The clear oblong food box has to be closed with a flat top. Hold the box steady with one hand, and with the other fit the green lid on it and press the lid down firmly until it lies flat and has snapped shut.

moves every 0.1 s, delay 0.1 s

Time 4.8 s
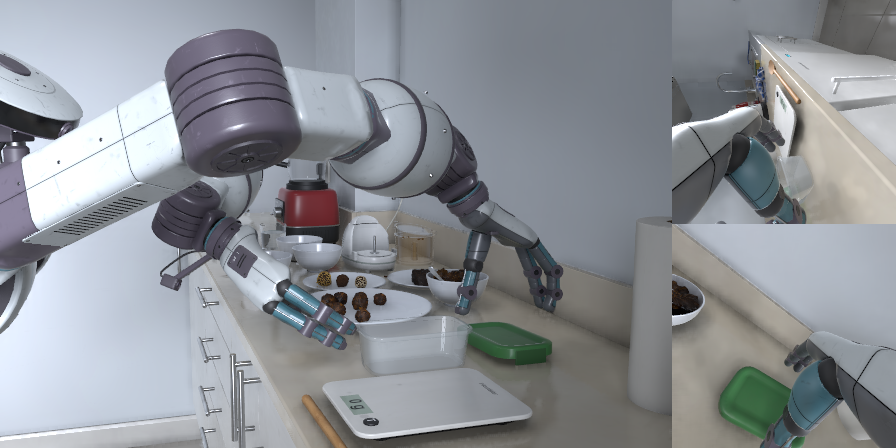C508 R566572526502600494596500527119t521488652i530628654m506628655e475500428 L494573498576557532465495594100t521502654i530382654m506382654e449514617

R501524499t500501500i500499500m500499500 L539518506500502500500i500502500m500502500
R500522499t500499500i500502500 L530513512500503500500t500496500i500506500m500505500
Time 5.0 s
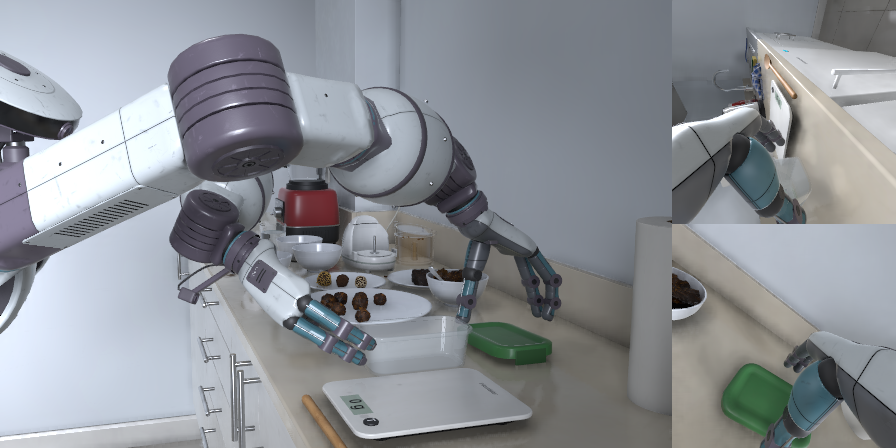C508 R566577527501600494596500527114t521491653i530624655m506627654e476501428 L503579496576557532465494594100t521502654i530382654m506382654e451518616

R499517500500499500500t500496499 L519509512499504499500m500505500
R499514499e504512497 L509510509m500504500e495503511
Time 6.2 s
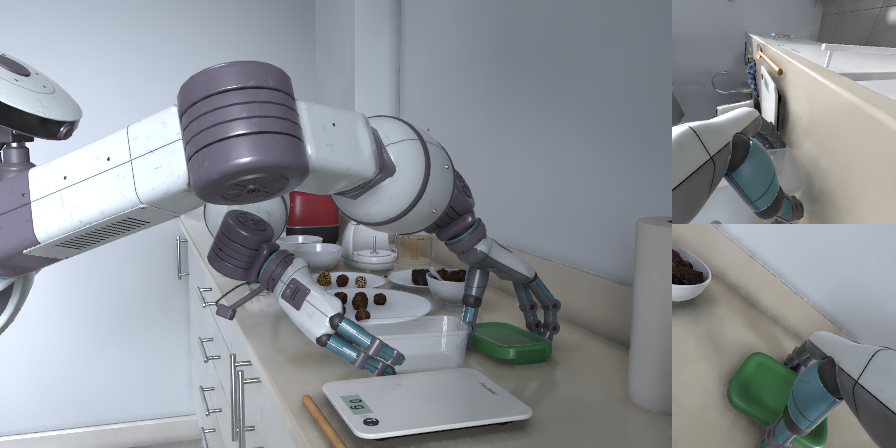C508 R565586526502600494596499528112t521492654i530624655m506625654e478507427 L512586501578557527470496595081t522493653i529392655m506391654e449520621

Rt500507499i500491499m500496500 L500499500t500490499i500508499m500506499
R499499501t500499500i500497500 Lt500491499
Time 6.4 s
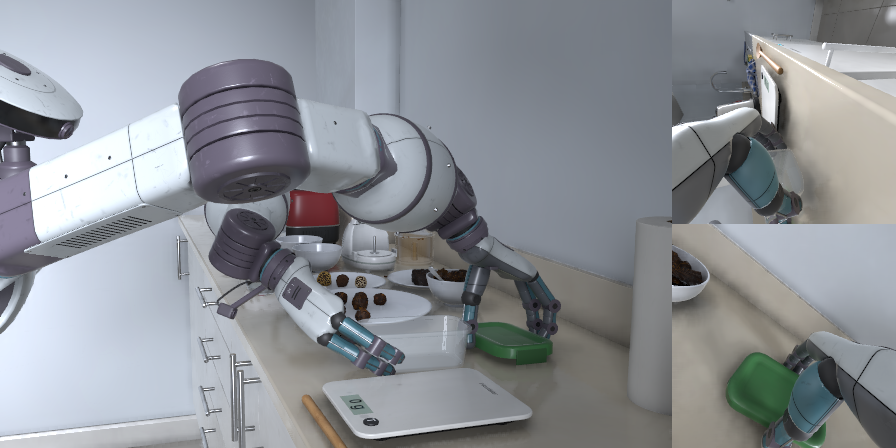C508 R566585526502600494596500528097t522500654i530618655m506617654e477506427 L513585501578557527470495595072t522488654i530397655m506394655e449518620

Rt500501500i500502500m500499500 Lt500490499i500507499m500507499
Rt500507501i500499501m500497500 Lt500490500i500507500m500508500
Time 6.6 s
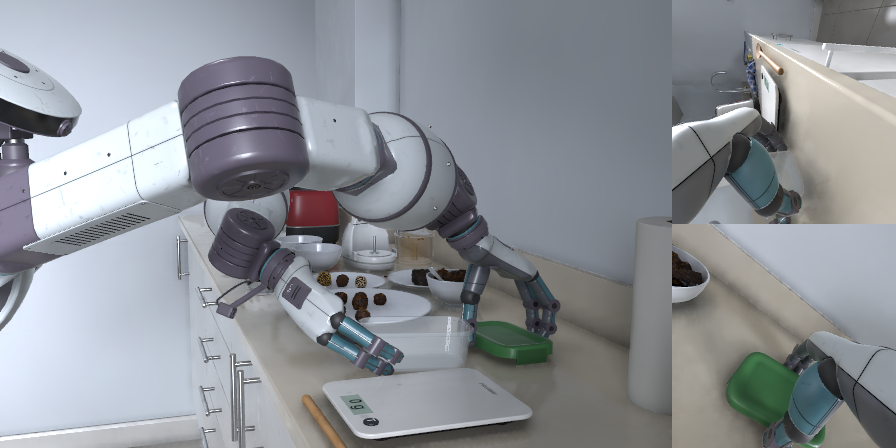C508 R565585526501600494596500528096t522500653i530615654m506616655e478506427 L512586501577557527470495595066t522484653i529400654m506396654e449517620

Rt500512501i500495501m500496500 Lt500490499i500507500
R500497500t500516501i500491501m500494500 Lt500493500i500505500m500505500
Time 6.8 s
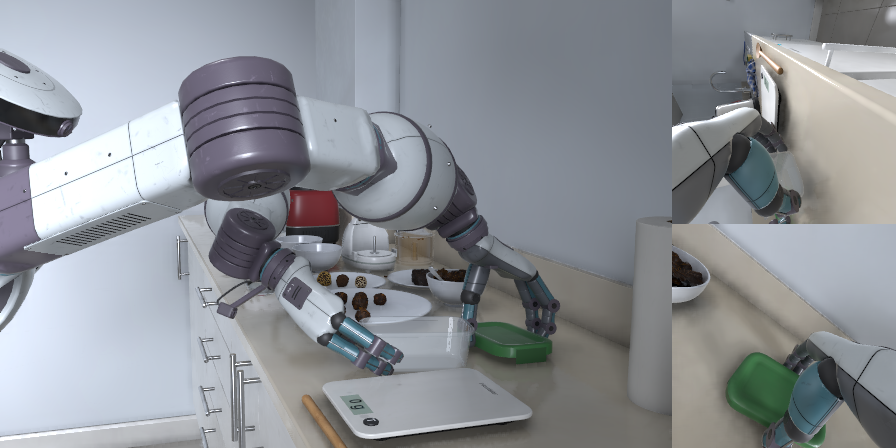C508 R566585526501600494596500528096t522501653i530617655m506616655e477506427 L513586501577557527470495595065t522484653i529401654m506398654e449517620

R499485499500498500500t500518501i500489501m500492500 Lt500497500i500500499m500500499
R496472498500494500500i500489501e493495490 Lt500499500i500498500m500498500
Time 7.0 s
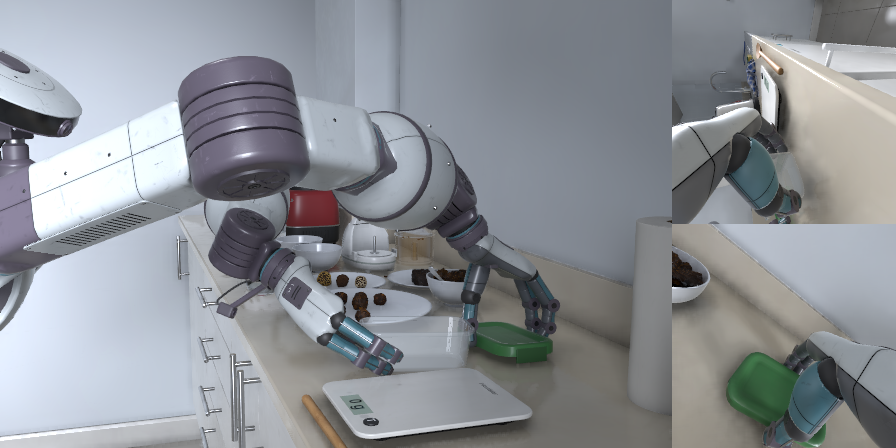C508 R565585526501600494596500528093t522502654i530616655m506616655e477506427 L512585501577557527470495595064t522485653i529402655m506398655e449517620

R492460495500490501500t500518501e491493487 Lt500500499i500498500m500498500
R489458492499486502500t501518500e489494483 Lt500501500i500498500m500498500
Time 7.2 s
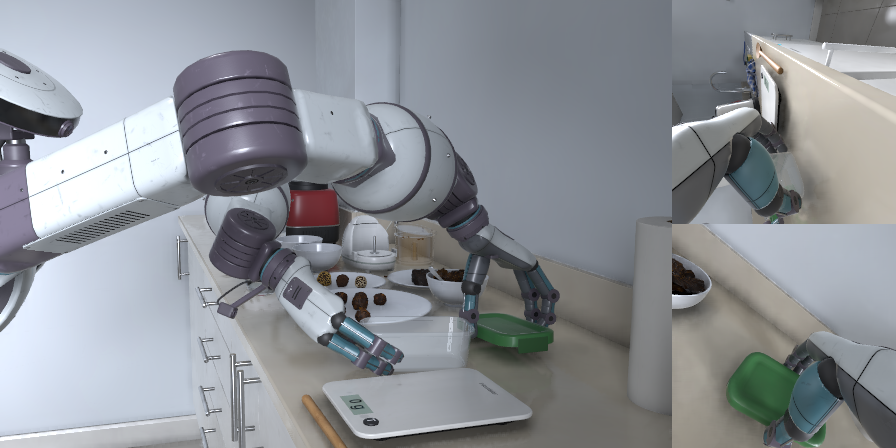C508 R565579526502600494595500532092t522503654i530615655m505616655e476504425 L513586501577557527470495595066t522485654i529401654m506397654e449517620

R487465492499483503500 L501499500500502500500i500498500
R485479491499482503500 L501500501500503500500t500504500i500496500m500496500
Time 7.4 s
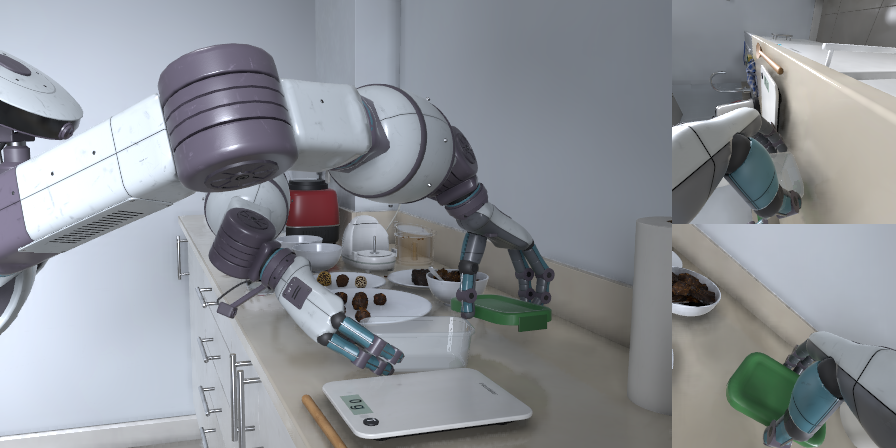C508 R563570524501600494591501541092t522503654i530615655m505616655e474503422 L513585501577557527470495595068t522486653i529400654m506396654e449518620

R485488491500481503500 L504500503500505500500t500507500i500491500m500493500e495493505
R485492490500481504500 L504501503500507500500t500508500i500490500m500492500e492486508
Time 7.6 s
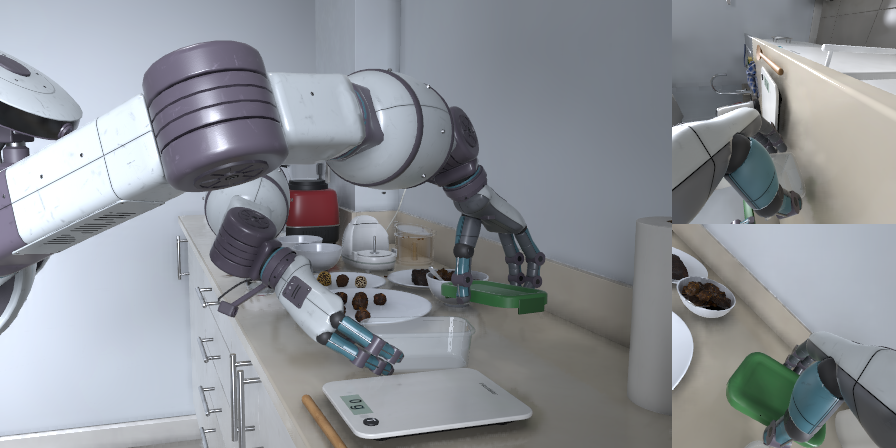C508 R560566523501600493587503549092t522503654i530615655m505616655e472503418 L513585501578557526472495596069t522487653i529399654m506395654e448518621

R484495489500481504500 L505499503500508500500m500496500e491484508
R483497490499480504500 L504499504500508500500t500503500e492489508
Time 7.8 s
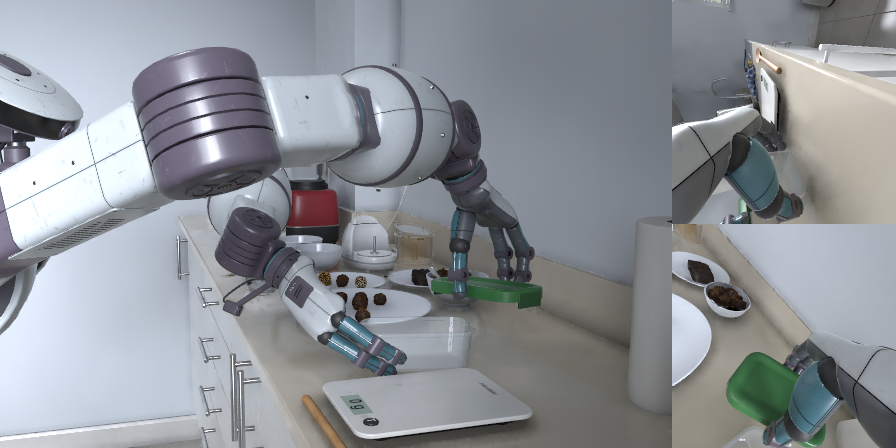C508 R556563520500600493577505564092t522503654i530615655m505616655e471505414 L514585502579557522477495597082t522492653i529391654m506389654e447515623

R484498490499480503500 L504499503500506500500e494493507
R484499491500481503500 L503501502500504501500t499497500i500503500m500502500e496496506
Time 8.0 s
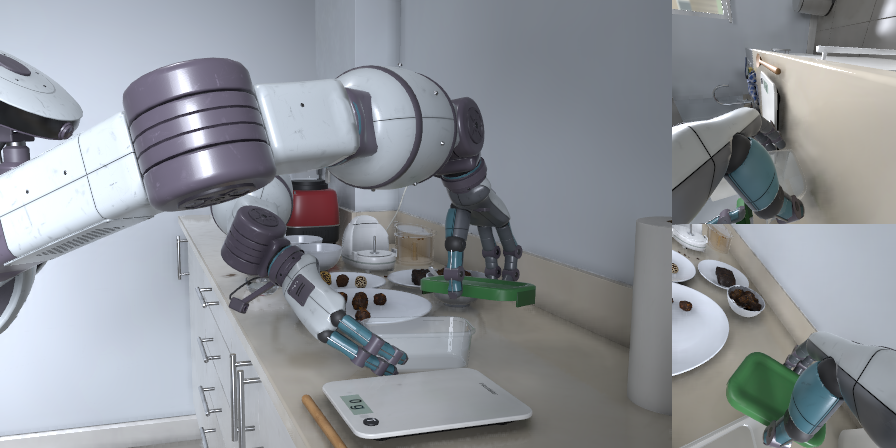C508 R552563518499600492567507574092t522503654i530615655m505616655e470507411 L515585502581557517483495598086t522495653i529388654m506388654e445512624

R484500489500481504500 Lt499493500i500507500m500506500e498498503
R484499489499481504500 Lt500490500i500510500m500509500
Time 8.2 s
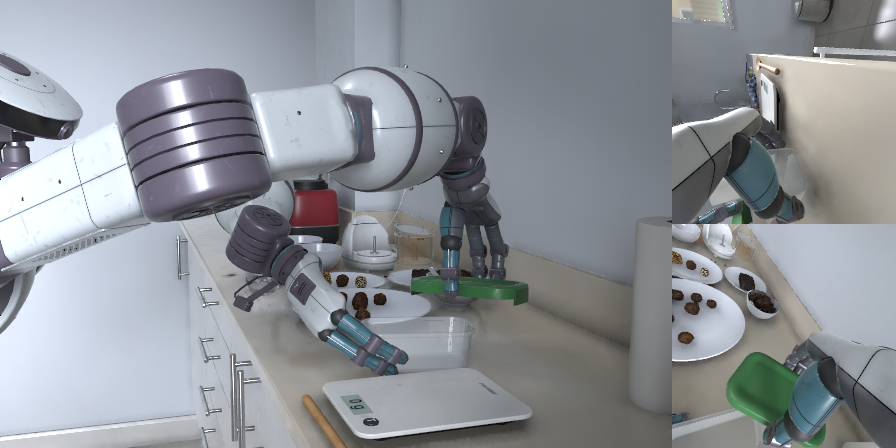C508 R549562516499600492556508583092t522503654i530615655m505616655e469510408 L515585502581557515486495599086t522495653i529389654m506388654e444512625

R483499490499481504500 Lt500496500i500506500m500510500
R482500490499481504500 Lt500502500i500501500m499500500
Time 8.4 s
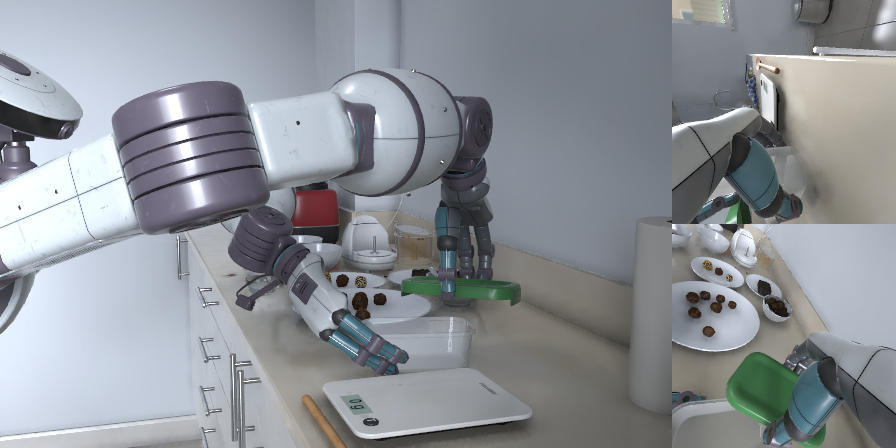C508 R546562514498600491544509590092t522503654i530615655m505616655e469512406 L515585502581557514486495599075t521489653i529395654m506393654e444511625

R482501490499481504500 Lt500494500i500504500m500501500
R482503489499481504500 Lt501485500i500508500m500502500
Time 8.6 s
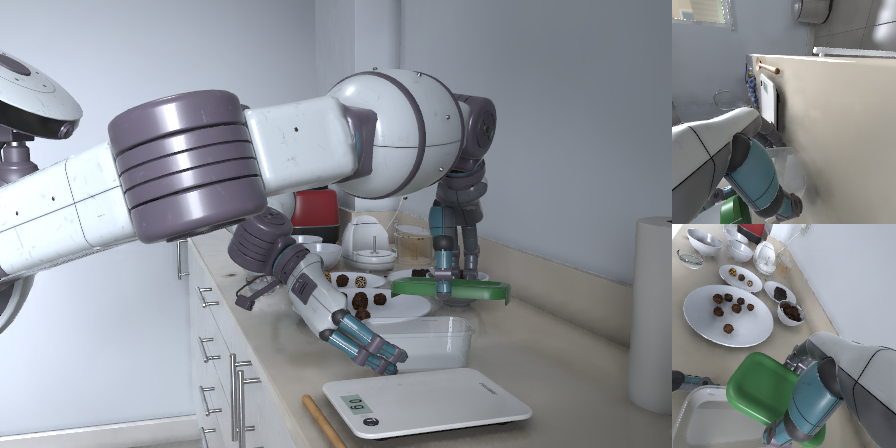C508 R542562512497599490531510595092t522503654i530615655m505616655e468514405 L515585502581557514486495599074t521491653i529396654m506395654e444511625

R481504488499481504500 Lt501479498i500512499m500505499
R481506488499482504500e500511495 Lm500506499
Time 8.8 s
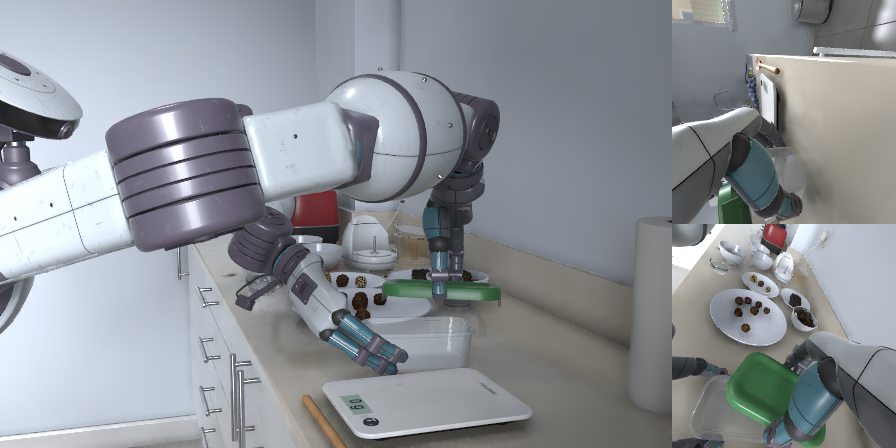C508 R538562510497599489517511598092t522503654i530615655m505616655e468515403 L515585502581557514486495599073t521489653i529397654m506394655e444511625

R484506490499485503500e501512496 Lt500481498i500514499m500508499
R488505493499489503500e501508498
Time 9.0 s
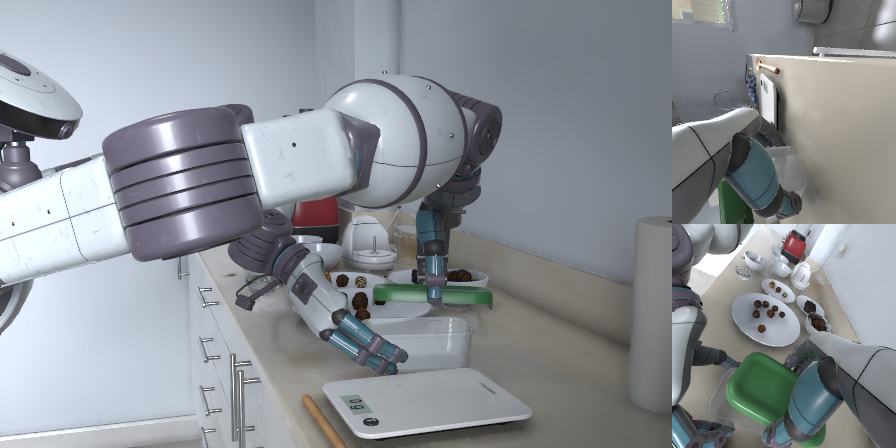C508 R534563507497599488504512599092t522503654i530615655m505616655e468517402 L515585502581557514486495599071t522487653i530396654m506394654e444511625

R493503497499494502500e501503500
Re501501501
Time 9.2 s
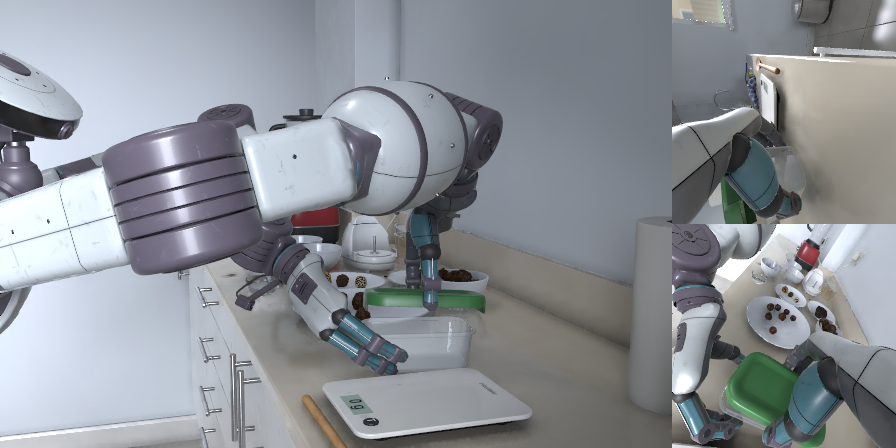C508 R531564506496599487495512599092t522503654i530615655m505616655e468519401 L515585502581557514486495599071t521487653i530397654m506395654e444511625

hold
hold
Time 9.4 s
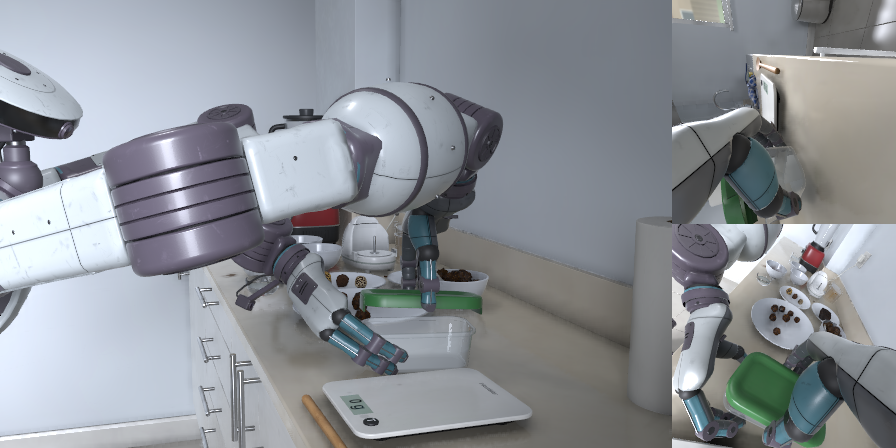C508 R531564505496599487493513599092t522503654i530615655m505616655e468519402 L515585502581557514486495599071t521487653i530397654m506395654e444511625

R500509500501499501500t500522500i499487501m501491500
R499516500502498501500t500527499i499483500m501489499
